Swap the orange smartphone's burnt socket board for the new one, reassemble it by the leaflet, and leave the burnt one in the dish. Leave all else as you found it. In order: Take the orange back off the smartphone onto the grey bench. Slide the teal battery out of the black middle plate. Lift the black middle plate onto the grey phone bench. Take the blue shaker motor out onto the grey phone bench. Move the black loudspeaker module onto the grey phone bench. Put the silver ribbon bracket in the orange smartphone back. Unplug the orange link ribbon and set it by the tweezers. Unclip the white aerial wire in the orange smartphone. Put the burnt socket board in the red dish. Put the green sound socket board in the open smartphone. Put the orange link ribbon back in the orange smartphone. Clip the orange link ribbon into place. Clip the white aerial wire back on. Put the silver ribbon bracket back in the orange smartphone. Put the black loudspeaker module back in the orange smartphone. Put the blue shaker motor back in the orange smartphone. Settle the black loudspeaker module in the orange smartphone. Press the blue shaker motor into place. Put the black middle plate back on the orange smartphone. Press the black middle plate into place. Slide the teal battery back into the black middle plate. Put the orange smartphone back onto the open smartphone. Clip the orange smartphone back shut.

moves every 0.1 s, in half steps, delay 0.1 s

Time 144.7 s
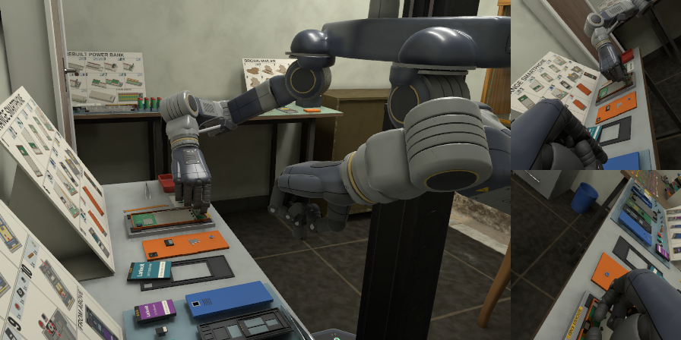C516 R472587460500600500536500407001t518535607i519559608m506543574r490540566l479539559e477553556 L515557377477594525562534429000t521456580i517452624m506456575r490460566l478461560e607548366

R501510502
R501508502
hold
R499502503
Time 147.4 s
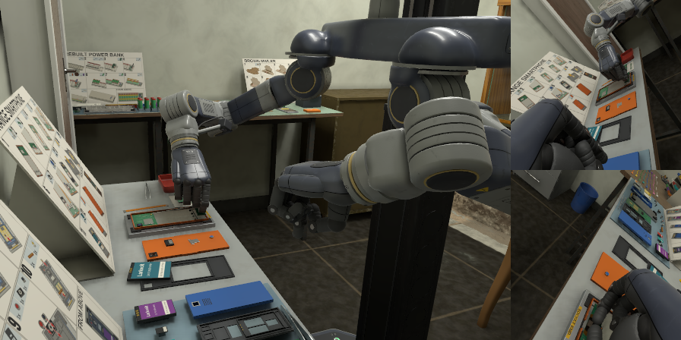C516 R472586460500600500536500407000t518538607i519555608m507544565r490542559l479541553e477553556 L515557377477594525562534429000t521456580i517452624m506456575r490460566l478461560e607548366

hold
Rt500502499i500498499
R502500503t499500500i500499500
Rt500498500i500502500
Rt500497500i499503500
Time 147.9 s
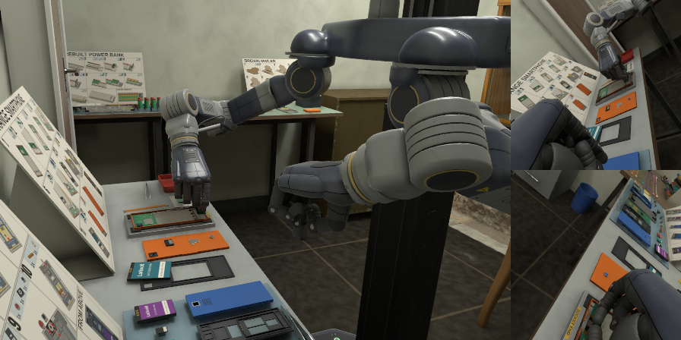C516 R472586460500600500536500407000t518538607i519555608m507544565r490542559l479541553e477553556 L515557377477594525562534429000t521456580i517452624m506456575r490460566l478461560e607548366

Ri499504500
Ri500503500m500500502r500500502l500499502
Rm500500506r500500504l500498503
Rm500499507l500499503
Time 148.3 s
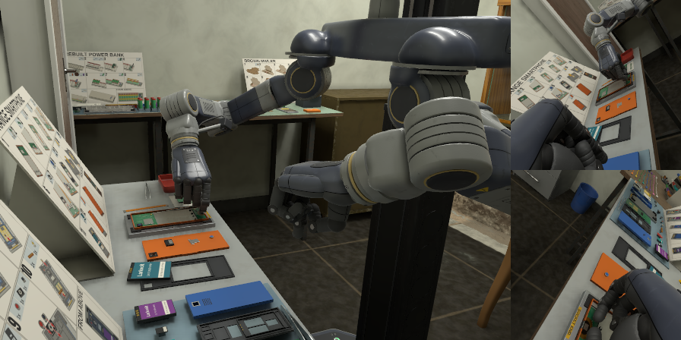C516 R472586460500600500536500407001t518535607i518558608m507544566r490542559l479541554e477553556 L515557377477594525562534429000t521456580i517452624m506456575r490460566l478461560e607548366

Rr499500503
Rm500500504l500500502
Rr500500502
Rr500500502l500500502
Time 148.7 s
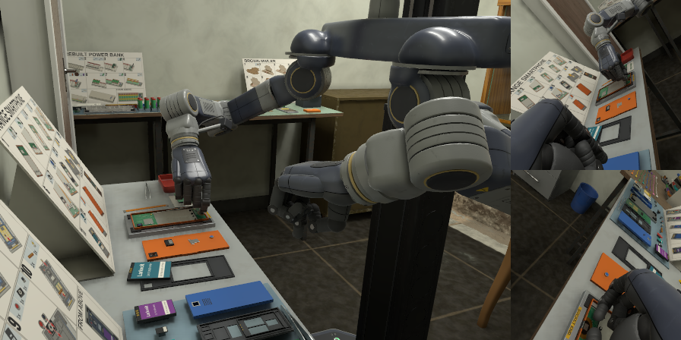C516 R472586460500600500536500407001t518535607i519559608m507544573r490542563l478539557e477553556 L515557377477594525562534429000t521456580i517452624m506456575r490460566l478461560e607548366

hold
Rr500499501l501500501
R501500502r500499501l501500501
R501508502
R501516502r500499501
R499514503
